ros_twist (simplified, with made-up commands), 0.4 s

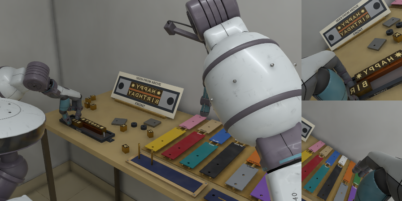R 651 -320 287, 0 0 -100, 100 0 0, 119, tips 21 -14 152, 30 130 154, 6 130 155. L 645 325 31, 5 3 -100, -99 -10 -6, 9, tips 21 -38 153, 23 -79 155, 8 -56 79. Base. Camera 25 -616 562, 71 59 -38, 64 -77 1

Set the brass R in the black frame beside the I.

right_twist: {linear: {x: 0.000, y: 0.000, z: 0.000}, angular: {x: 0.00, y: 0.00, z: 0.00}}
right_gripper: {position: 0.119}
right_thumb: {thumb_x: 0.000, thumb_y: 0.000, thumb_z: 0.000}
right_index: {index_x: 0.000, index_y: 0.000, index_z: 0.000}
right_middle: {middle_x: 0.000, middle_y: 0.000, middle_z: 0.000}
left_twist: {linear: {x: 0.000, y: 0.002, z: 0.020}, angular: {x: 0.02, y: 0.01, z: 0.00}}
left_gripper: {position: 0.014}
left_thumb: {thumb_x: -0.001, thumb_y: 0.009, thumb_z: 0.000}
left_index: {index_x: -0.003, index_y: -0.010, index_z: 0.000}
left_middle: {middle_x: 0.000, middle_y: 0.000, middle_z: 0.000}
cmd_vel: {linear: {x: 0.000, y: 0.000}, angular: {z: 0.000}}
